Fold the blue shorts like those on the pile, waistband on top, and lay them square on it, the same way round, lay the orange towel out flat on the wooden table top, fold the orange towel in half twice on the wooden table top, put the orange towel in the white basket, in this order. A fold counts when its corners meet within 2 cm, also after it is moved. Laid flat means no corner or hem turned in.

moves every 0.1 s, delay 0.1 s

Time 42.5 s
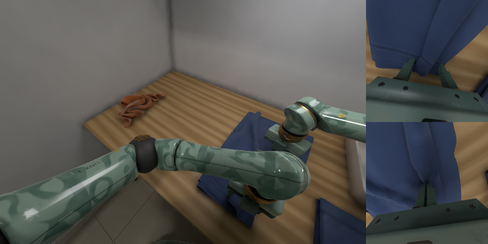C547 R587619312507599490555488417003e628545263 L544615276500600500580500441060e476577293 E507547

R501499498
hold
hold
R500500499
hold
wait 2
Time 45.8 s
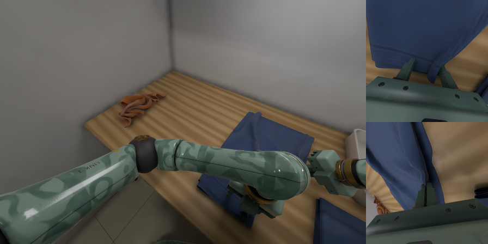C547 R597616300473587542548550428003e640541215 L544615276500600500580500441060e476577293 E507547

hold
hold
R501501498 L500499500500500500515
R503502497 L500499500500500500530
R503502497
R502501497500500500512 L500500499500500500511
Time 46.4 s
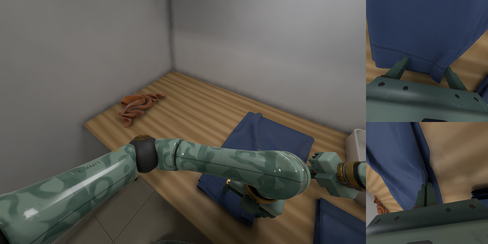C547 R597616299472587542548550428003e640541215 L544615276500600500580500441090e476577294 E507547

L500498499
R500498499500500500515 L501496498
R500496498 L501494499
R501494497 L500493500e502498501
R503492496498500499500 L498493500
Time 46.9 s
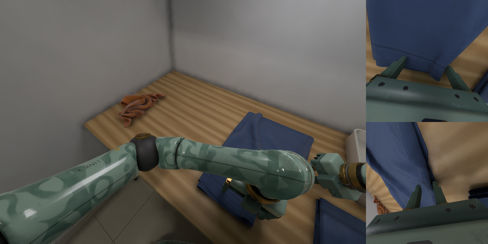C547 R598616298472587542548550428030e639540213 L545614276500600500581500441100e477575294 E507547

R504491495496500498500 L497493501
R505490493494500496500 L496491503
R505488493493500495500 L496489503
R505485493492499495500 L495487503
R504484494492498495500 L494487503
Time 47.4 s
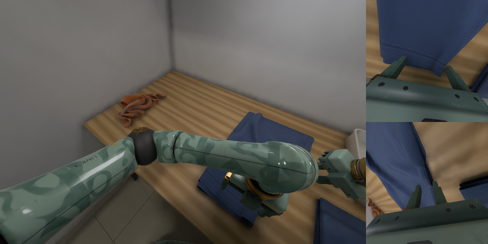C547 R600611295477591535550541424030e639539212 L543609276500600500580500441100e476572296 E507547

R503483496492498494500 L494487504
R502481498491497494500 L494486504
R500481500491497494500 L494486504
R499482501492497494500 L495486504e497490505
R499483502493497495500 L495487503e498491504
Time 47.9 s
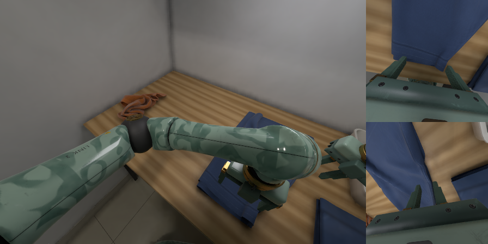C547 R602600293488598518558522421030e640539217 L540601279500600500580500441100e474565301 E507547

R498485502493498496500 L495489503e498491505
R498487502494498496500 L496491502e498491504
R499489501496498496500 L497493502e499493503
R499494500498499498500 L498495500e500496501
hold
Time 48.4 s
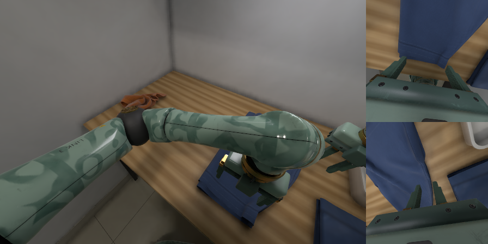C547 R601593294495600507562509422030e640540227 L538596280500600500580500441100e472561303 E507547

hold
L500500500
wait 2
R499499505500500499500
R497499512500499498500
R496499517500498497500
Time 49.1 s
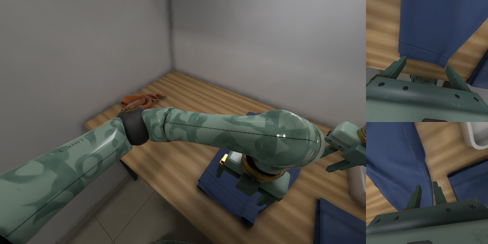C547 R601593296495600507562509422030e640540229 L538596280500600500581500441100e472561303 E507547

R496499520500498496500
R496499522500498495500
R495500524501498495510e493498529
R495500527501497495500
R495500529501497494500
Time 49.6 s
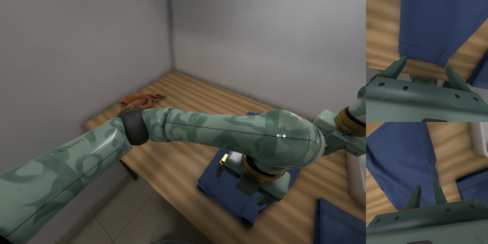C547 R599593307502600507566504425039e637540242 L538596280500600500581500441100e472561303 E507547

R494501530500497494500
R494501531501497494500
R494501532501497493500
R493502532501497493500
R493504533501496493500
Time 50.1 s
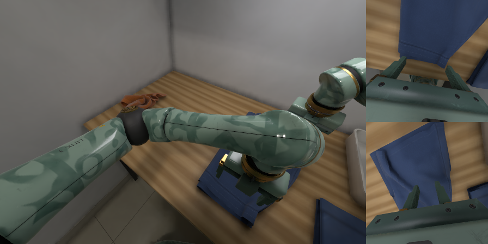C547 R596594324513599508570496429040e630540260 L538596280500600500581500441100e472561303 E507547

R493505533501496493500
R493506533501496493500
R493507532501496493500
R493508531501496494500
R493509531501496494500
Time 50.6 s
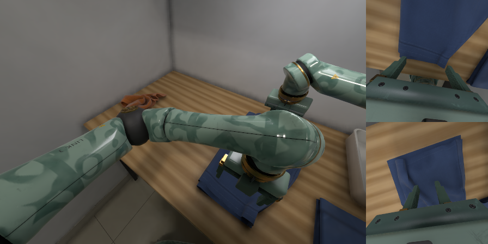C547 R592597342525596510574487434040e618539276 L538596280500600500581500441100e472561303 E507547

R494510529501496494500
R494510527501496494500
R494509525501496494500e475500518
R494508523501497495500e475500516
R495507522501497496500
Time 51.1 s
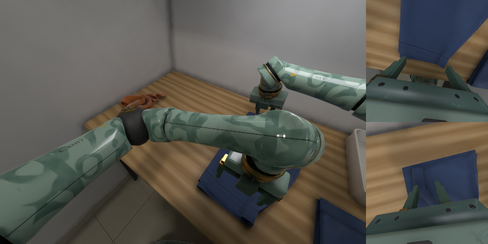C547 R589602356534593512576480439040e603540287 L538596280500600500581500441100e472561303 E507547

R496508519501497496500
R496507516501498496500
R496505513501498497500e483500508
R498503507
hold
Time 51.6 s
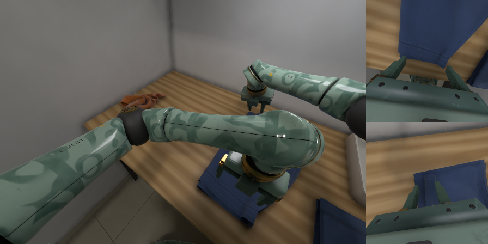C547 R586607368541590515578474442040e591542294 L538596280500600500581500441100e472561303 E507547

R500499499
hold
R500499499500500500510
R503499499501500501500
R505500498503500503500
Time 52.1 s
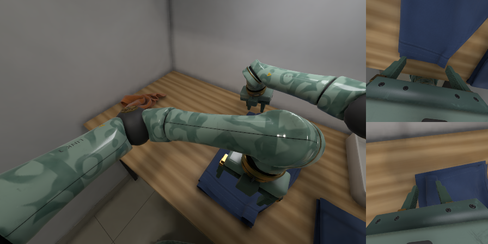C547 R586607368541590516578474443044e591542294 L538596280500600500581500441100e472561303 E507547

R507501497504500505500
R508501497504500506500
R508502497505500507500
R508502497505500507500
R507503498506500507500
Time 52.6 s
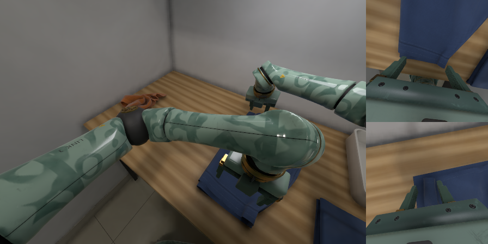C547 R590608367533592522580486441050e600543289 L538596280500600500581499441100e472561303 E507547

R506504499506500507500
R504505499504500506500
R503507499503500504500
R502509500
R502512499
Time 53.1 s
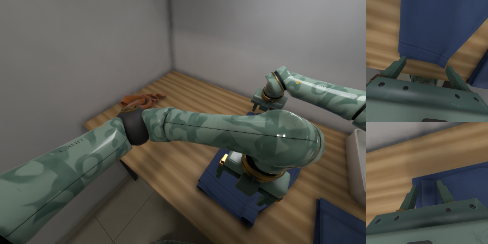C547 R592611367522593530580500441050e608546284 L538596280500600500581500441100e472561303 E507547

R501512499
R500509500
R500505500
hold
hold
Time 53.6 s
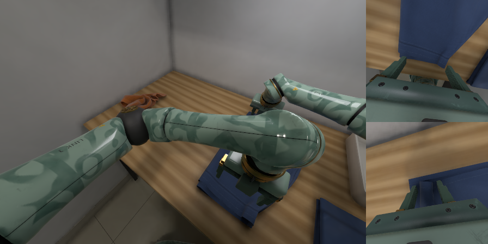C547 R593616367522593530581500441050e607549284 L538596280500600500581500441100e472561303 E507547

R500499499500500500490
hold
hold
hold
R500499500500500500490
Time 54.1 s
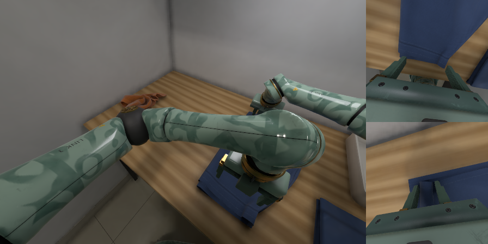C547 R593616366522593530581500441040e607549284 L538596280500600500581500441100e472561303 E507547

hold
hold
R499499499500500500490
hold
hold
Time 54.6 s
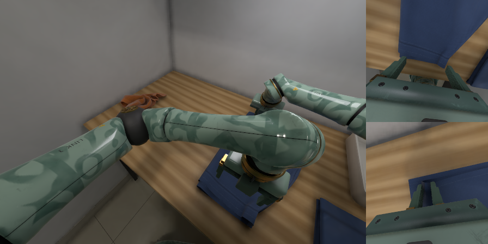C547 R593616367522593530581500441020e607549284 L538596280500600500581500441100e472561303 E507547

hold
R500499500500500500490
hold
hold
R500499499500500500494
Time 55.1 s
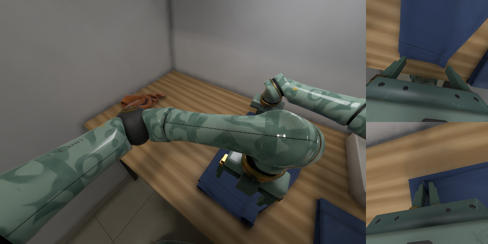C547 R593616367522593530581500441011e607549284 L538596280500600500581500441100e472561303 E507547

R500500499500500500494
hold
R500500500
hold
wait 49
R500498499
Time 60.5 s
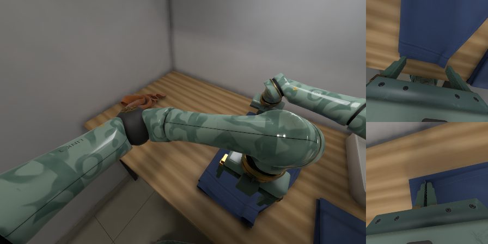C547 R593616367522593530581500441003e607549284 L538596280500600500581500441100e472561303 E507547

R500496499
R500495500
R500494500
R500493499
R500493499
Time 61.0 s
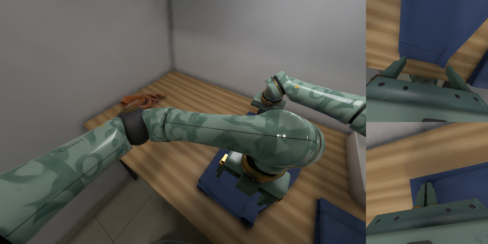C547 R593614367522593530581500441003e607548284 L538596280500600500581500441100e472561303 E507547

R500492500
R500492500
R500492500
R500492499
R500493499
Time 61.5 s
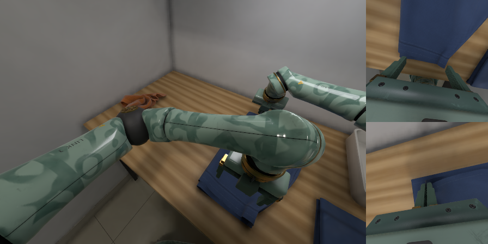C547 R593610367522593530581500441003e608546284 L538596280500600500581500441100e472561303 E507547

R500494500
R500494500
R500495500
hold
hold
